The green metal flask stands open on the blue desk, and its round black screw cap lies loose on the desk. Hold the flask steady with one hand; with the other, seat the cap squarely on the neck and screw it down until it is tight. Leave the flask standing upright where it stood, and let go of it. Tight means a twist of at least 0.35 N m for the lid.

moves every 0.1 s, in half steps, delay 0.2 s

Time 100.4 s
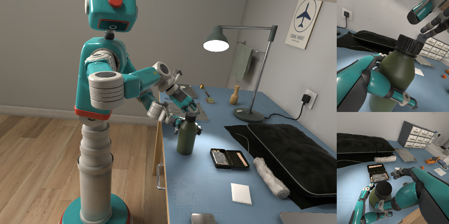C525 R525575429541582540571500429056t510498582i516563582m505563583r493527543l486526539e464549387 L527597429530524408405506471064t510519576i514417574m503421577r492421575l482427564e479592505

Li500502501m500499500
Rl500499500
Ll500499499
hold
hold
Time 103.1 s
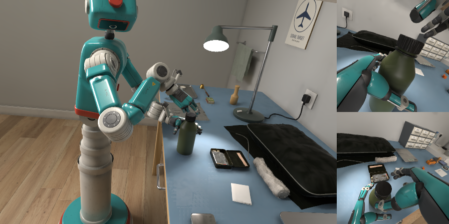C525 R525575429540582540570500429056t510498582i516563582m505563583r493526544l486525539e469579397 L527597429530524408405506471064t510519575i514420575m503419576r492419574l481423561e479592505

R484510481513492490500t500497500i500503500m499504500 L489492528t500503498i500497498m500497498r500497497l499497497e520492532
R476514469517488485500m500503500 L486490540r500497498e511496541
R470518462521486480500t500497500i500504500m500504500 L484488545t500503497i500496497m500496497r500496497l499497497e503502546
R468522457524486477500 L480484554e500502554
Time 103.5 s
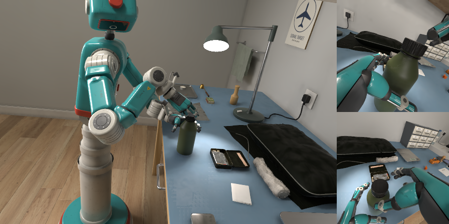C525 R523576426542578547573501432060t510496582i516566582m504566583r493526544l486525539e464580395 L526596433530524408405506471064t510521574i514418574m503417575r492418572l481420559e481591508

R468528457527488476500t500498500i500502500m500503500 L479480563t500502497i500497497m500497497r500497498l499498497e497500561
R472534467528494473500 L476476570e494496569
R479538478530498469500 L475474572t500501498i500498498m500498498r500498498l499498498e491490570
R486540492528504468500 L478476565m500499499e490488563
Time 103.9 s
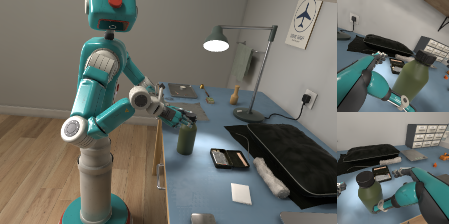C525 R517582418548559564580500440064t510493581i516569582m504569583r493526544l486525539e443590400 L522593445530524408405506470064t510524570i514414571m503414572r492414570l480418556e481592520

R492540503527508470500 L483480553t500501500i500499500l500498498e490488550
R495534507522508477500 L490488530
R495524507516506483500
R498512506508504490500
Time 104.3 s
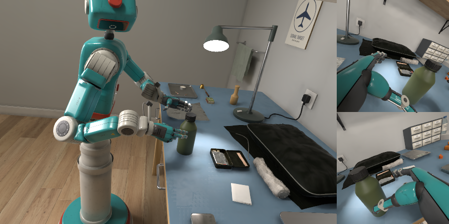C525 R515590417562530572577495436064t510493581i516569582m504570583r493526544l486525539e430599417 L518588458530524408405506471064t510525570i514412570m503412571r492412568l479417554e478589535

hold
hold
R497498501
hold
hold
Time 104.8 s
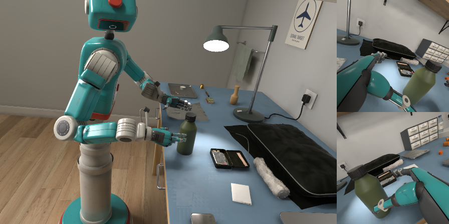C525 R515592417565525572575495434064t510493581i516569582m504570583r493526544l486525539e430599419 L518588458530524408405506471064t510525570i514412570m503412571r492412568l479417554e478589535

Rt500498499i500503498m500501499r500500501
Rt501492496i499510495m500506497r500501510l500499503
Rt500487493i498515491m499512493r498517528l499505520
Rt499486490i498515490m499515490r497546529l496528530
Ri499513490m499512491r498554515l493553515
Ri500508493r500542499l493550497
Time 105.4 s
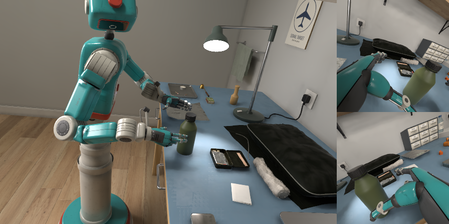C525 R515592417565525572575495434064t510483576i514579578m504579578r492533565l486526552e429599419 L518588458530524408405506471064t510525570i514412570m503412571r492412568l479417554e478589535

Rt501498498i500505495r501521492l497531485
Rr501510494l500511491
Ri500502497l501504495
hold
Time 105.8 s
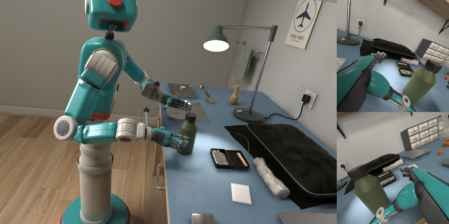C525 R515592417565525572575495434064t509476570i514587572m503588571r491585571l478581557e429599419 L518588458530524408405506471064t510525570i514412570m503412571r492412568l479417554e478589535

hold
hold
hold
hold
hold
hold
hold
hold
hold
hold
Ri500501498
Ri500501498
Ri500501498
Ri501502497
Ri501502497
Ri500502497
Ri500502497
Ri500502497
Ri500502497
Ri500501498
Ri500501498
Ri500502498
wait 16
R509504515
R521508528
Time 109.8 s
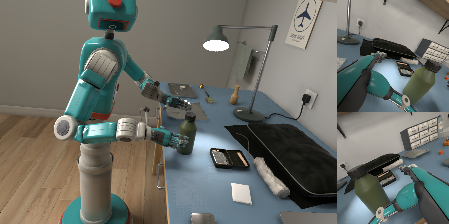C525 R515592417565525572575495434064t510476570i513587572m503588571r492588568l480583555e429599419 L518588458530524408405506471064t510525570i514412570m503412571r492412568l479417554e478589535

R530510538
R535512542
R535514542 L497498503
R531512541e530510516
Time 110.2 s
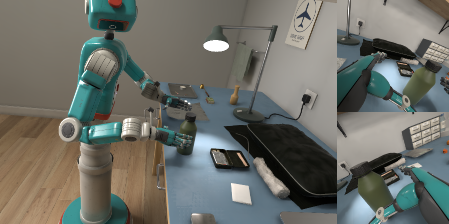C525 R519594422565525572575495434064t510476570i513587572m503588571r492588568l480583555e433602422 L518588458530524408405506471064t510525570i514412570m503412571r492412568l479417554e478589535

R523508533e521506506
R515506521e516504502
R509504515e513502501
R506502511e510500497
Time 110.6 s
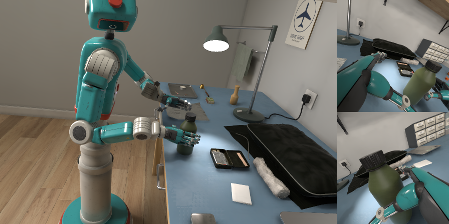C525 R526596430565525572575494434064t510476570i513587572m503588571r492588568l480583555e439604426 L518588458530524408405506471064t510525570i514412570m503412571r492412568l479417554e478589535

hold
R499498502
hold
Rt500505505i500485509m500488509r500488509l502490510
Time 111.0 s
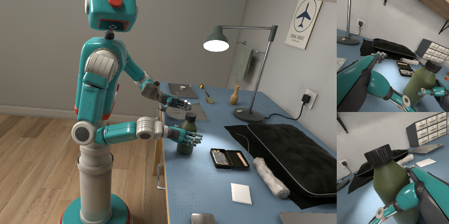C525 R528597432565525572575495435064t510476570i513587572m503588571r492588568l480583555e441604425 L518588458530524408405506471064t510525570i514412570m503412571r492412568l479417554e478589535

Rt500511508
Rm500488508r500488508l501490508
Rt500507504
Rt500506503i500494502m500498500r500491503l500495504
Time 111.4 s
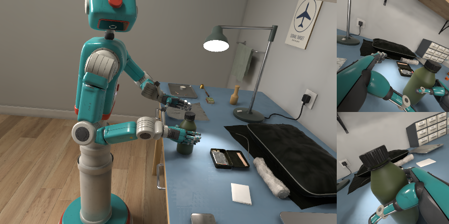C525 R528597432565525572575495434064t510482576i513572581m503578579r492578576l481574564e441604426 L518588458530524408405506471064t510525570i514412570m503412571r492412568l479417554e478589535

Rt500515505i500484503m500494500
Rt502534505i500474502m500489500
Rt504541501i500475500m500488501
Rt504539498i500479498m500490501r500498501l500499501
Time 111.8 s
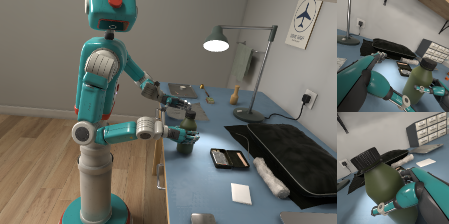C525 R528597432565525572575495434060t510494581i514559585m503569580r492568580l481567568e441604426 L518588458530524408405506471064t510525570i514412570m503412571r492412568l479417554e478589535

Rt501536497i500476493m500488501r500488501l500490504
Rt501544491i499472492m500489501
Rt501544489i499468490m500489500
Rt502550488i499466489m500485498l500494500
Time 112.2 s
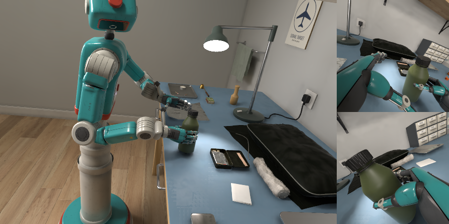C525 R528597432565525572575495434053t511498583i515560584m503561582r492561581l481562571e441604426 L518588458530524408405506471064t510525570i514412570m503412571r492412568l479417554e478589535

Rr500495500
Rt504550488
hold
hold
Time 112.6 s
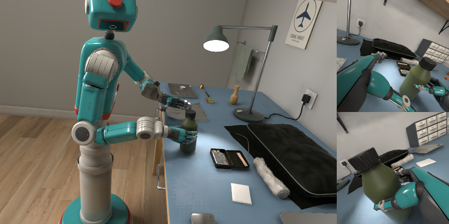C525 R528597432565525572575495434052t509496582i513558583m502559582r492559581l481554572e441604426 L518588458530524408405506471064t510525570i514412570m503412571r492412568l479417554e478589535

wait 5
R500498500t503550489m501487499r501496500
hold
hold
hold
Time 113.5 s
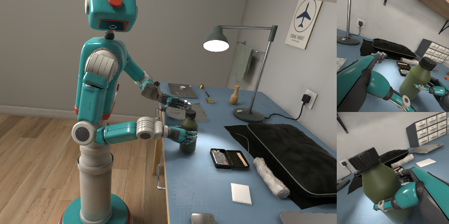C525 R528597432565525572575495434052t510496582i513558583m502559582r491558581l481554572e441604425 L518588458530524408405506471064t510525570i514412570m503412571r492412568l479417554e478589535

Rt501527500i500483498m500494500r500498500
Rt500501500i500501500m500499500r499500500
Rt500498500i500502500m500502500r500502500l500502500
Rt500498500i500503500m500503500r500504500l500504500
Rt500499500
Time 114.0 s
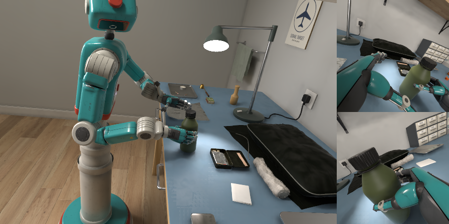C525 R529597432565525572575495434054t510495582i513559583m502559582r492558581l481554572e441604425 L518588458530524408405506471064t510525570i514412570m503412571r492412568l479417554e478589535

Rt500501500r500502500
Rt500499500i500508499m500509500r500508500l500508498
Rl500511496
Rr500506499l501508497
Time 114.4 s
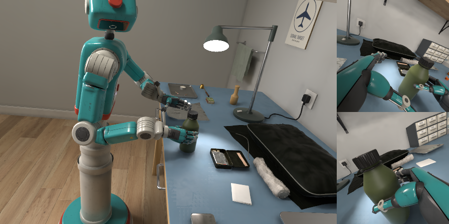C525 R529597432565525572575495434059t510494582i513562583m502562582r492562581l481558572e441604425 L518588458530524408405506471064t510525570i514412570m503412571r492412568l479417554e478589535

Rl500505497
Rt500494497i500506497m500506497r500506497l501504497
Rr500506497l500504497
hold
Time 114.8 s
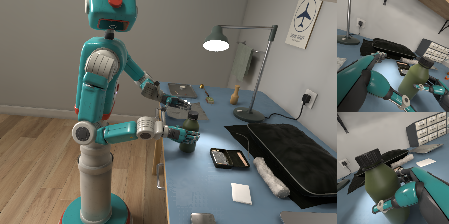C525 R529597432565525572575495434064t510492581i513570582m502570583r492570580l482568568e441604425 L518588458530524408405506471064t510525570i514412570m503412571r492412568l479417554e478589535

hold
Rt500495498i500506496m501506496r500507495l499509492
Rt500494496
Rr500505497
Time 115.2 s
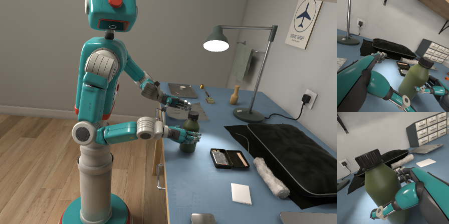C525 R529597432565525572575495434064t510487578i513575579m502576580r491576577l482570567e441604425 L518588458530524408405506471064t510525570i514412570m503412571r492412568l479417554e478589535

hold
hold
hold
Rt500495495i500507495m500507495r500506495l498505494
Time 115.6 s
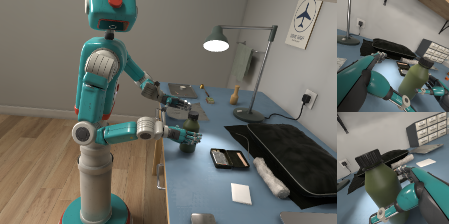C525 R529597432565525572575495434064t510481575i514581575m503581576r491582573l481577561e441604425 L518588458530524408405506471064t510525570i514412570m503412571r492412568l479417554e478589535

hold
hold
Rl499503496
hold
Rt501499500
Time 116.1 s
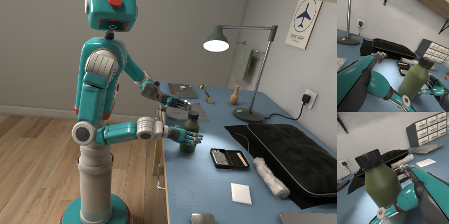C525 R529597432565525572575495434064t509476570i514587571m503588571r491588569l480581557e441604425 L518588458530524408405506471064t510525570i514412570m503412571r492412568l479417554e478589535

hold
hold
R500500504
R504500510
R506498513
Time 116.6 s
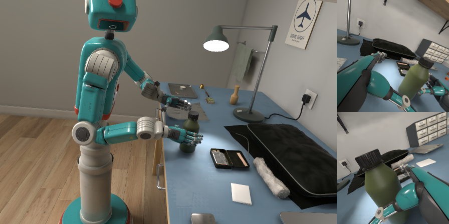C525 R529597432565525572575495434064t510475570i514588571m503588571r491588568l480582556e441604425 L518588458530524408405506471064t510525570i514412570m503412571r492412568l479417554e478589535

R507496514e512502503
R508498512e512500498
R504500510e510500497
R501498507
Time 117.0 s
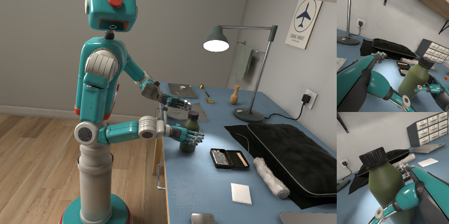C525 R530597434565525572575495434064t510475570i514588570m503588571r491588568l480582555e443605427 L518588458530524408405506471064t510525570i514412570m503412571r492412568l479417554e478589535

hold
hold
Rt500502502i500493505m500494504r500495504l502496505
Rt500504504
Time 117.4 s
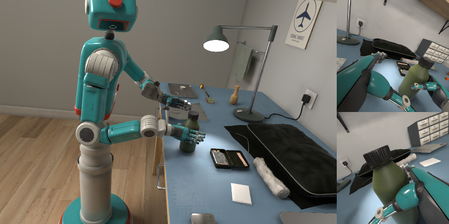C525 R531597436565525572575495434064t510475570i514588570m503588571r491588568l480583555e443605427 L518588458530524408405506471064t510525570i514412570m503412571r492412568l479417554e478589535

Rm500495504r500495504
Rt500503502m500497502r500496503
Rt499502501
Rt499502502
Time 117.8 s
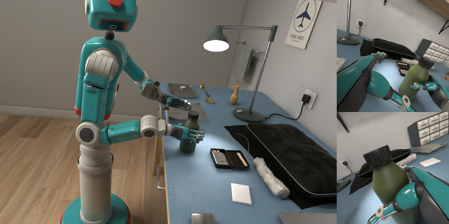C525 R531597436565525572575495434064t510479574i514581575m503582576r491582573l481578560e443605427 L518588458530524408405506471064t510525570i514412570m503412571r492412568l479417554e478589535

Rt500506503i500495502m500497501
Rt500499500i500499500m500499501
Rt500505502i500496502m500499501r500495503l500495504
Rt501518506i500490504m500495501
Rt500502501i500497502m500496503
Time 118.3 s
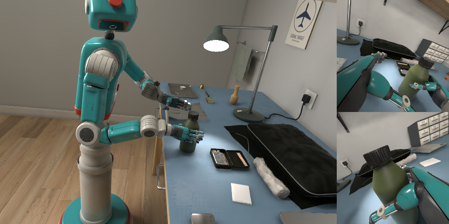C525 R531597436565525572575495434064t510483576i513578577m503580577r491581574l481578560e443605427 L518588458530524408405506471064t510525570i514412570m503412571r492412568l479417554e478589535

Rt500499500
Rt500506502i500498501m500499501
Rt501530503i500485504m500492501
Rt500500501i500498502m500495503r500496502l500497503
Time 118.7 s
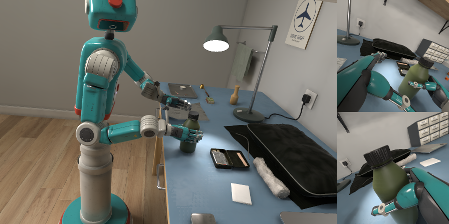C525 R531597436565525572575495434064t510488579i514574579m503576579r492576577l481574564e443605427 L518588458530524408405506471064t510525570i514412570m503412571r492412568l479417554e478589535

Rt500495500i500502501m500499502r500495503l500496503
Rt500486496i500495501m500499502l500496503
Rt500503500i500497501r500496501l501496502
Rt501529502i500487503m500492501r500495501l501496502
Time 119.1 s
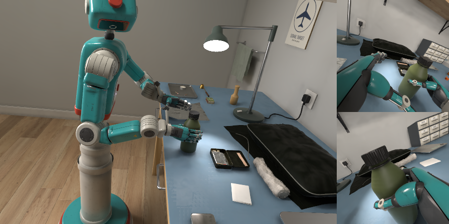C525 R531597436565525572575495434064t510495582i514571581m503571582r492573579l481571566e443605427 L518588458530524408405506471064t510525570i514412570m503412571r492412568l479417554e478589535

Rt501543498i500482501m500489500
Rt500525500i500486502m500494500r500498500l500499501
Rt500513500i500491502m500497500r500496501
Rt500506500i500494501m499500500r500497501
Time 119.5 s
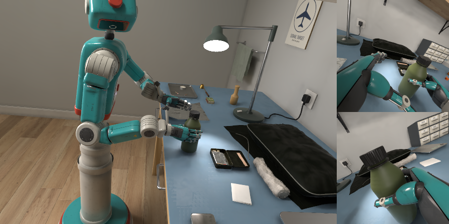C525 R531597436565525572575495434055t510502583i514568582m503566583r492568580l482566568e443605427 L518588458530524408405506471064t510525570i514412570m503412571r492412568l479417554e478589535

Rt500502500i499497501m500502500r500498500
Rt501499500i499499501m500503500r500501500
Rt500499500m500502500
Rt500501500i500498500m500499500r500501500
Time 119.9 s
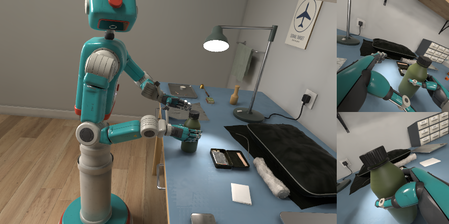C525 R531597436565525572575495434057t510500583i514567582m503567582r492567580l482566569e443605427 L518588458530524408405506471064t510525570i514412570m503412571r492412568l479417554e478589535

Rt500499500i500501500m500497501r500498500l500499501
Rt501520501i500492502m500494501r500496500l500497501
Rt502538495i500482503m500490501l500498501
Rt504551483i500470501m500486499
